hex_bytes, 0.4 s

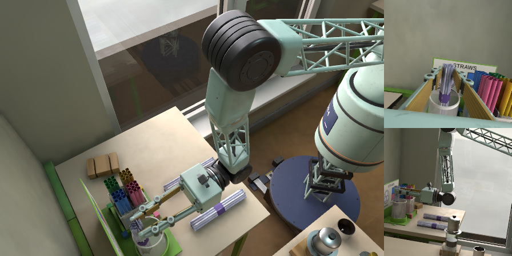R -150 827 298, -83 -1 -56, -56 0 83, 38. Base. Camera 1802, -1 79 62, 100 1 0

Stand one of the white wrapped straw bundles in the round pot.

800800800800800800B32800800800
